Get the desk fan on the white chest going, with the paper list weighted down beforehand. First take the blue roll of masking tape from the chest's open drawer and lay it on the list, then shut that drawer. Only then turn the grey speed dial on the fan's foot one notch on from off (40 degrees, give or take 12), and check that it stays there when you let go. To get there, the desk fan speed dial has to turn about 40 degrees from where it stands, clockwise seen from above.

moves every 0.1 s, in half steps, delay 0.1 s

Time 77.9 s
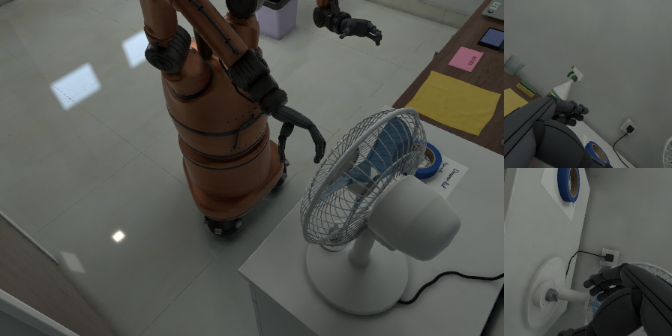C551 R516651379498569428599490487061t513502604i518576606m503575606r489576602e441579455 L567649489480487403402507519081t513510603i518411604m503411605r489410602e537590562

hold
hold
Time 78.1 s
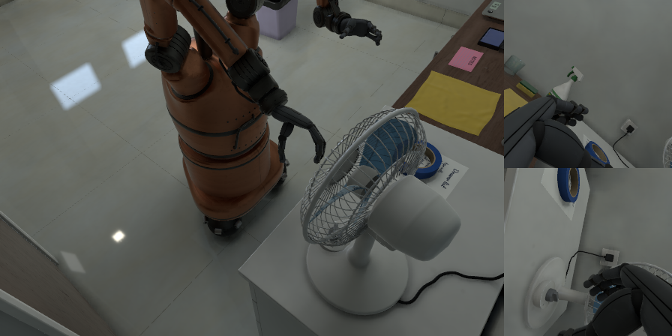C551 R516651379498569428599490487061t513502604i518576606m503575606r489576602e441579455 L567649489480487403402507519081t513510603i518411604m503411605r489410602e537590562

hold
hold
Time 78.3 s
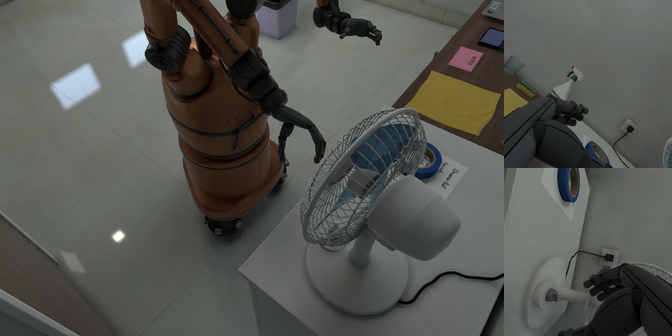C551 R516651379498569428599490487061t513502604i518576606m503575606r489576602e441579455 L567649489480487403402507519081t513510603i518411604m503411605r489410602e537590562

hold
hold
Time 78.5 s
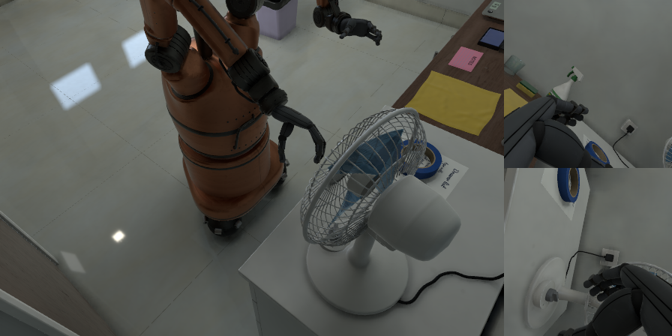C551 R516651379498569428599490487061t513502604i518576606m503575606r489576602e441579455 L567649489480487403402507519081t513510603i518411604m503411605r489410602e537590562

hold
hold
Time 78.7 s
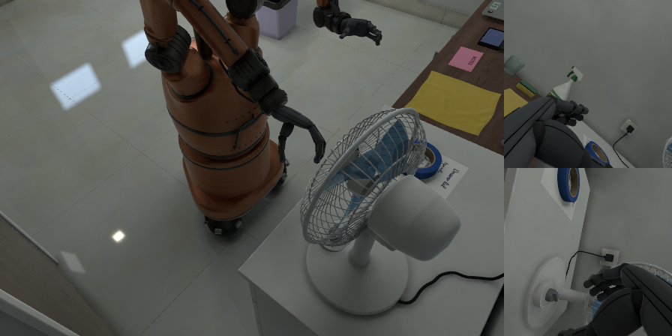C551 R516651379498569428599490487061t513502604i518576606m503575606r489576602e441579455 L567649489480487403402507519081t513510603i518411604m503411605r489410602e537590562

hold
hold
